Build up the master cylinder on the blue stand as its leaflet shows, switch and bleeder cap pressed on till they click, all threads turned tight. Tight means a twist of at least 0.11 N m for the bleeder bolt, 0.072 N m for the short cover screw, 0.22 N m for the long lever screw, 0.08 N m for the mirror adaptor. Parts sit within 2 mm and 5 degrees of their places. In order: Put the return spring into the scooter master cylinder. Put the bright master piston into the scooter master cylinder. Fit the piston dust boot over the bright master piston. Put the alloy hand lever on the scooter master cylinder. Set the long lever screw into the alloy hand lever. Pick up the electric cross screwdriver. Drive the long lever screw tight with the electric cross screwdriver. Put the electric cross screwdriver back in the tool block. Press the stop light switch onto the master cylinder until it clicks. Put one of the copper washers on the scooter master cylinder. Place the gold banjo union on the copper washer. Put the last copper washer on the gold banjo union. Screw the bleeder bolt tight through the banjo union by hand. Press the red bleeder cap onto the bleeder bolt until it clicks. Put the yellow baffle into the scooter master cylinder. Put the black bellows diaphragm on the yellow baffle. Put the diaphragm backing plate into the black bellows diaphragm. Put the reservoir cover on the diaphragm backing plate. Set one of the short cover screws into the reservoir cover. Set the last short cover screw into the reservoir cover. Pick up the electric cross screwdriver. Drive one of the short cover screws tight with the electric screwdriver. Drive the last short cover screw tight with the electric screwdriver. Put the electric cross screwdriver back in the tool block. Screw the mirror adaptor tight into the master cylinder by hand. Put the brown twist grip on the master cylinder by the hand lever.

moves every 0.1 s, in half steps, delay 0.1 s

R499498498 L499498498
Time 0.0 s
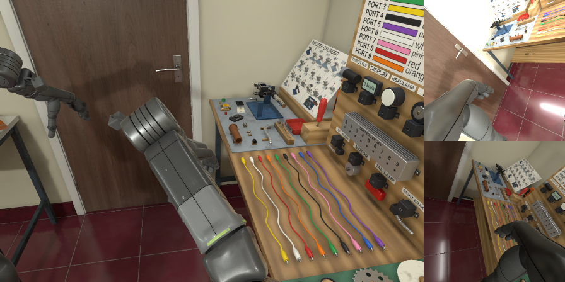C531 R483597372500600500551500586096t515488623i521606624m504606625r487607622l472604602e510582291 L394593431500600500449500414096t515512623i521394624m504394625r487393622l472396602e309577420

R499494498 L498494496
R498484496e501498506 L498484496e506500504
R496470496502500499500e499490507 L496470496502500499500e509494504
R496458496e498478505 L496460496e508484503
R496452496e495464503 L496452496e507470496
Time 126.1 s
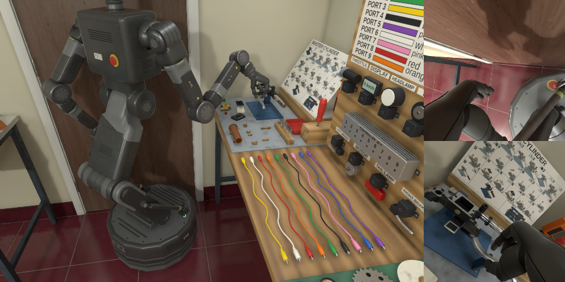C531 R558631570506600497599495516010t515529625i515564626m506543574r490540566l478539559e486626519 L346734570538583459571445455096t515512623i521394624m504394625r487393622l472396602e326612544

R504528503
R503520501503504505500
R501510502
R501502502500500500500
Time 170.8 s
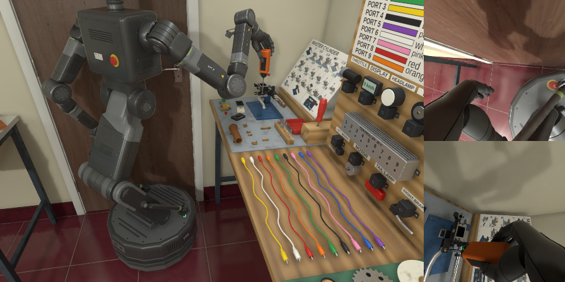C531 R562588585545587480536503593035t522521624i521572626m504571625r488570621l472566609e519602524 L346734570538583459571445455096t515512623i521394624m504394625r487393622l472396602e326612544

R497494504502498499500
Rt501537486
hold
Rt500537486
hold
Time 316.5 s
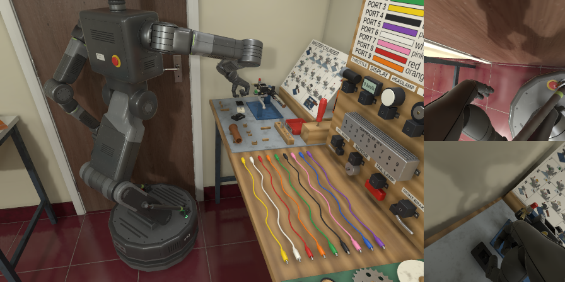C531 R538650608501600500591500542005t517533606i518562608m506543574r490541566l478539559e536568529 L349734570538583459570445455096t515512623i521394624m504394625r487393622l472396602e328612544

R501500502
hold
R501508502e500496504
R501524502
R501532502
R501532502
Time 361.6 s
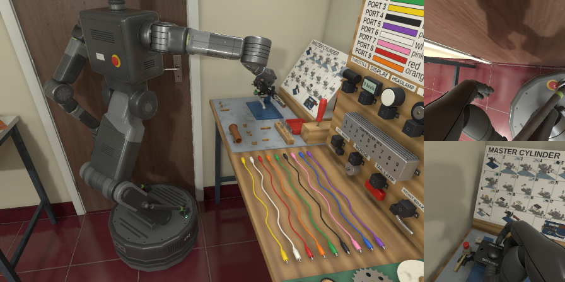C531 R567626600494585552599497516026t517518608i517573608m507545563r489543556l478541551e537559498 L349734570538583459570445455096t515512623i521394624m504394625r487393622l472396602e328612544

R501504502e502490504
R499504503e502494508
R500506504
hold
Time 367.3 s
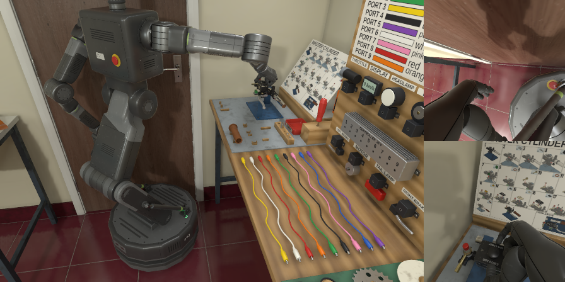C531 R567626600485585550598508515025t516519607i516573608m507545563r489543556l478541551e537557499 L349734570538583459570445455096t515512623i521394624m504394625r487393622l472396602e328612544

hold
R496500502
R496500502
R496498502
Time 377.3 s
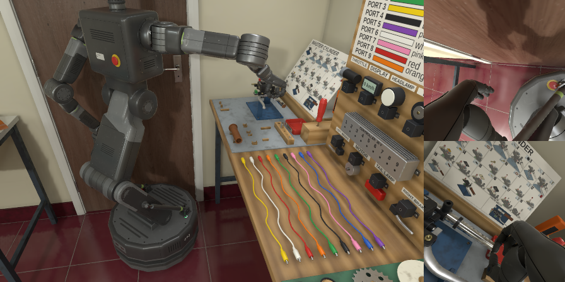C531 R574628562508600501599492515000t518536606i519554608m507545564r490542558l478541552e533553485 L349734570538583459570445455096t515512623i521394624m504394625r487393622l472396602e328612544

R482474603
R483476605
R483480600
R486488588e514494578
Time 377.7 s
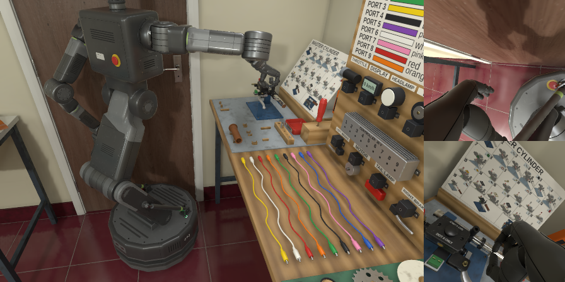C531 R570623581508600501599492515000t518536606i519554608m507545564r490542558l478541552e538554501 L349734570538583459570445455096t515512623i521394624m504394625r487393622l472396602e328612544

R488492571e509496567
R492496551500500500500
R494500532
hold
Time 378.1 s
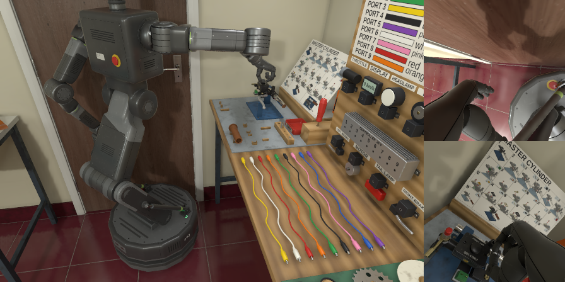C531 R568623592508600501599492515000t518536606i519554608m507545564r490542558l478541552e539554512 L349734570538583459570445455096t515512623i521394624m504394625r487393622l472396602e328612544

hold
hold
R501500502504500504500
R503502501509500509500
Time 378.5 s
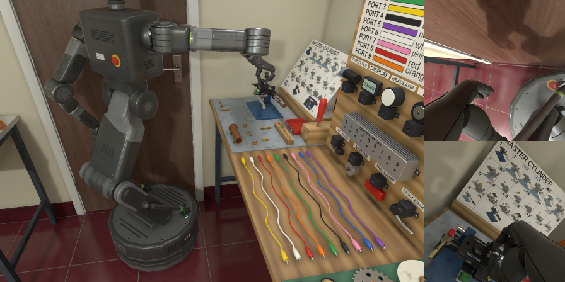C531 R568623592507600502599493515000t518536606i519554608m507545564r490542558l478541552e539554512 L349734570538583459570445455096t515512623i521394624m504394625r487393622l472396602e328612544

R503504501509500509500
R500506500
R499508503
R499508503
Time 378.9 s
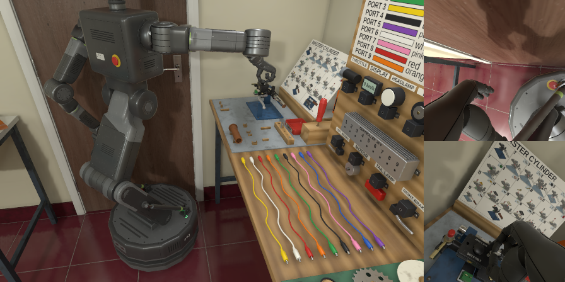C531 R568624592503600506599496515000t518536606i519554608m507545564r490542558l478541552e539554510 L349734570538583459570445455096t515512623i521394624m504394625r487393622l472396602e328612544

hold
hold
hold
R499502503
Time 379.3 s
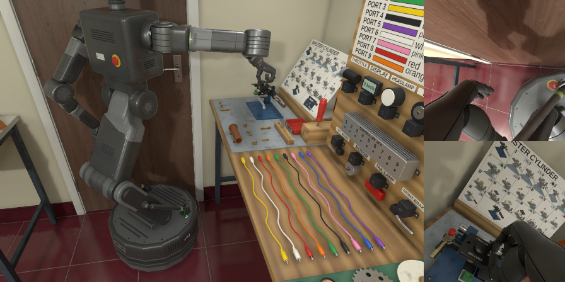C531 R568625592503600506599496515000t518536606i519554608m507545564r490542558l478541552e539555510 L349734570538583459570445455096t515512623i521394624m504394625r487393622l472396602e328612544

R500504504
R500506504
R500506504
hold
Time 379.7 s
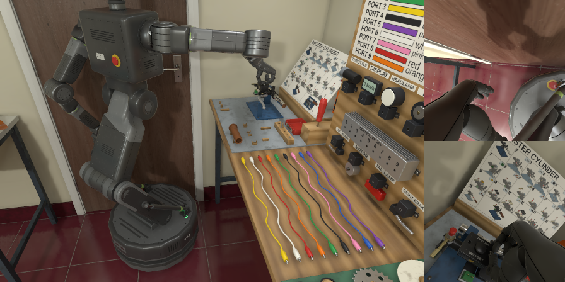C531 R568626592503600506599496515000t518535606i519554608m507545564r490542558l478541552e539555510 L349734570538583459570445454096t515512623i521394624m504394625r487393622l472396602e328612544

hold
Rt500503499
Rt500501500i500499500
Rt500499500i500501500
Rt500498500i500502500
Rt500497500i500503500
Rt500497500i499504500m500500501
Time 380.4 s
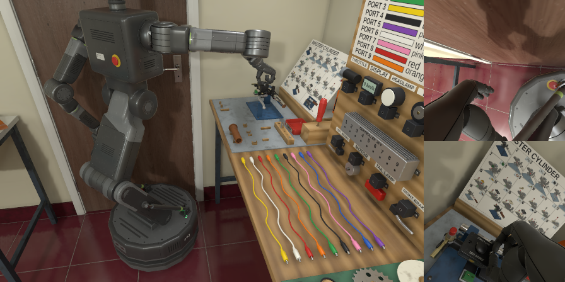C531 R568626592503600506599496515001t518534606i519555608m507545564r490542558l478541552e539555510 L349734570538583459570445455096t515512623i521394624m504394625r487393622l472396602e328612544

Rt500497500i499506500m500499505r500499504l500500503
Rt500499500m500499507l500499503
R501498502m500500506
R501492502t500501500m500500505r500500502l500500502
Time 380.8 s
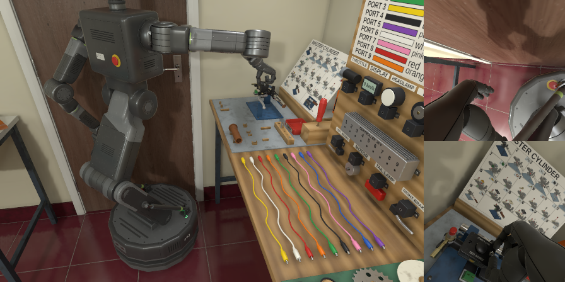C531 R568626592503600506599496515006t517532606i518561608m507543571r490541561l478540555e539555510 L349734570538583459570445454096t515512623i521394624m504394625r487393622l472396602e328612544

R501482502r500500502l500500502
R499470503
R499464503r500500502l501500502
R499466503r500500502
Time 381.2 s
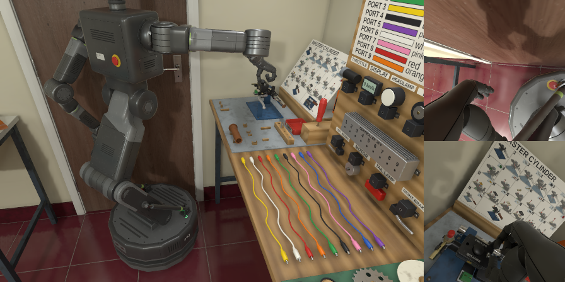C531 R568621592503600506599496515005t517532606i518561608m507543574r490541564l478540557e539554509 L349734570538583459570445455096t515512623i521394624m504394625r487393622l472396602e328612544

R499472503r500500502
R500482504r500500502l500499501
hold
R499498503
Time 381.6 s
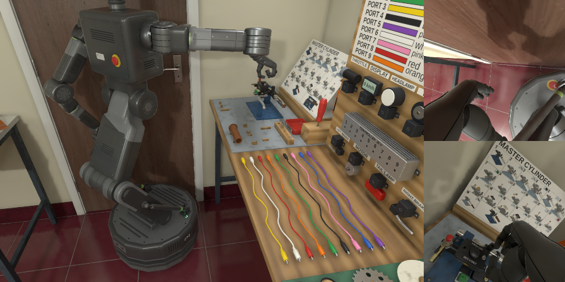C531 R568618592503600506599496515005t517532606i518561608m507543574r490540566l478539559e539553509 L349734570538583459570445455096t515512623i521394624m504394625r487393622l472396602e328612544

Rl501500501
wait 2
R504510473499502498500
R510520439497504499500
R517530404497506499500e487500419
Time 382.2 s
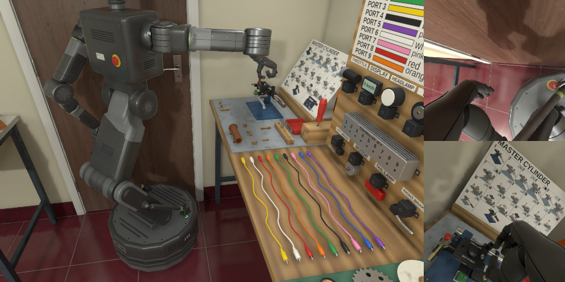C531 R569619587504600505599495513005t517532606i518561608m507543574r490541566l479539560e538553504 L349734571538583459570445455096t515512623i521394624m504394625r487393622l472396602e328612544

R518532393497506499500e481498413
R519536386499506498500
R519538386497506499500
R519538386497508499500
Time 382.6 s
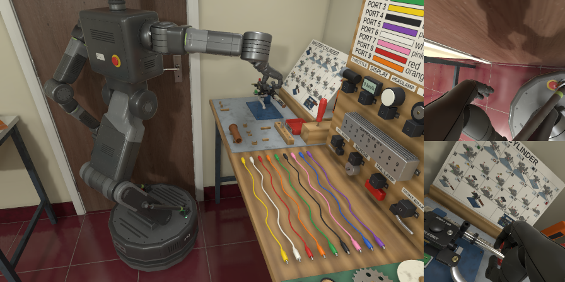C531 R573626565505600504599495509005t517532606i518561608m507543574r490541566l479539560e534553487 L349734570538583459570445454096t515512623i521394624m504394625r487393622l472396602e328612544

R519538386496508497500
R518538384496508497500
R519536386497506499500
R518536384497508499500
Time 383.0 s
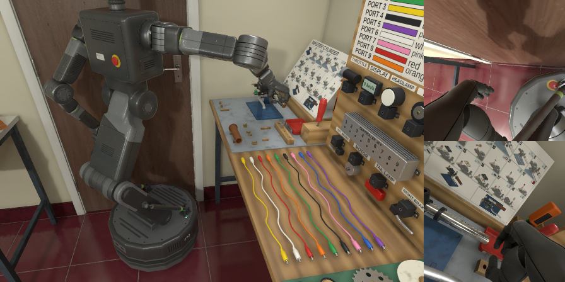C531 R577634542506600502600494505005t517532606i518561608m507543574r490541566l479539560e527553472 L349734570538583459570445455096t515512623i521394624m504394625r487393622l472396602e328612544

R518536384498508496500
R518534388498508496500
R518532393498506496500
R515528410497506499500
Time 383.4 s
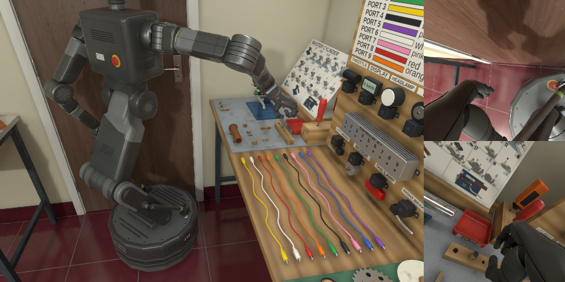C531 R581641519508600501600492500005t517532606i518561608m507543574r490541566l479539560e520551462 L349734570538583459570445454096t515512623i521394624m504394625r487393622l472396602e328612544

R513522427
R509516446
R504510464499502498500
R503504483
